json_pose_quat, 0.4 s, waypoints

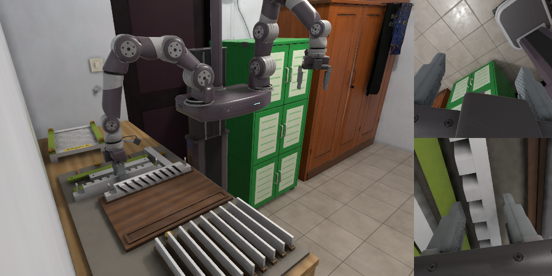R 12 -555 54, 0 0 -100, 100 0 0, 50. L 326 209 354, 0 0 -100, -71 -70 0, 94. Base. Camera 948 -782 592, -75 53 -39, 58 81 -2
{"right": {"position": [0.012, -0.555, 0.054], "rotation": [0.001, -0.706, -0.708, -0.003], "gripper": 0.050}, "left": {"position": [0.326, 0.209, 0.354], "rotation": [0.001, 0.923, -0.385, 0.000], "gripper": 0.094}, "base": [0.000, 0.000, 0.000]}

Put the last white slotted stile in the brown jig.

{"right": {"position": [0.013, -0.555, 0.048], "rotation": [-0.001, -0.706, -0.709, -0.001]}}
